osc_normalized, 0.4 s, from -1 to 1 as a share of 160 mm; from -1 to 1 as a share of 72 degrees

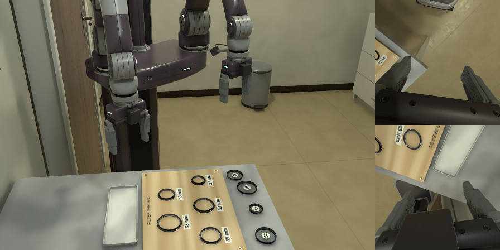R 392 -343 945, 0 0 -100, 0 -100 0, 94. L 410 62 980, 0 0 -100, 0 100 0, 94. Camera 1189 -803 1491, -67 57 -48, 65 76 0

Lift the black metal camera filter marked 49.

[0.000, 0.000, 0.000, 0.000, 0.000, 0.000, -1.00, 0.064, -0.050, -0.062, -0.005, 0.016, 0.102, -1.00]
